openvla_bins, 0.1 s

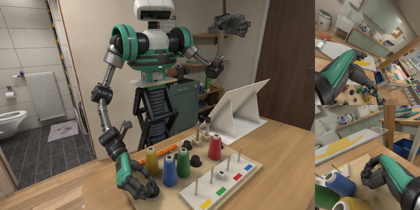R -25 259 479, 81 58 12, -12 36 -93, 29, tips 15 24 124, 24 67 125, 6 68 125, -10 40 59, -21 39 54. L 258 -298 560, -68 54 -51, -70 -26 66, 96, tips 15 12 123, 21 -106 124, 4 -106 125, -13 -107 122, -28 -104 102. Base. Camera 464, -5 -93 -36

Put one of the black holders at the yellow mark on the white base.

132 116 123 128 123 126 37 128 128 128 128 128 128 128 128 128 128 128 128 128 129 127 128 128 128 128 128 128 255 128 128 128 128 128 128 128 128 128 128 128 128 128 128 128 128 128 128
